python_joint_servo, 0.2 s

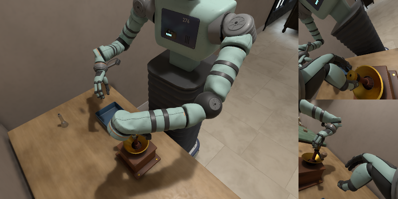R joints 3 34 -13 123 66 -58 25, 410 -147 1062, 19 50 -85, 85 35 39, 40, tips 13 15 104, 20 67 105, 5 67 105. L joints 57 22 -41 61 137 -133 -52, 454 90 1034, 0 0 -100, 81 59 0, 35, tips 13 -16 105, 20 -63 105, 5 -63 105. Torso joints 411. Base. Camera 729 417 1653, -52 -47 -72, -66 75 -1
right.servo_j([0.054, 0.599, -0.230, 2.146, 1.151, -1.005, 0.435])
right.gripper.move(0.040)
right.move_thumb(0.013, 0.015, 0.104)
right.move_index(0.020, 0.067, 0.105)
right.move_middle(0.005, 0.067, 0.105)
left.servo_j([0.994, 0.386, -0.710, 1.068, 2.383, -2.317, -0.913])
left.gripper.move(0.035)
left.move_thumb(0.013, -0.016, 0.105)
left.move_index(0.020, -0.063, 0.105)
left.move_middle(0.005, -0.063, 0.105)
torso.move(0.411)
base.move(0.000, 0.000, 0.000)

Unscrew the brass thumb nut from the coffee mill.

right.gripper.move(0.047)
right.move_thumb(0.013, 0.010, 0.104)
right.move_index(0.020, 0.069, 0.105)
right.move_middle(0.005, 0.069, 0.105)
left.servo_j([0.990, 0.382, -0.707, 1.063, 2.370, -2.311, -0.922])
left.gripper.move(0.028)
left.move_thumb(0.013, -0.021, 0.105)
left.move_index(0.020, -0.060, 0.105)
left.move_middle(0.005, -0.059, 0.105)
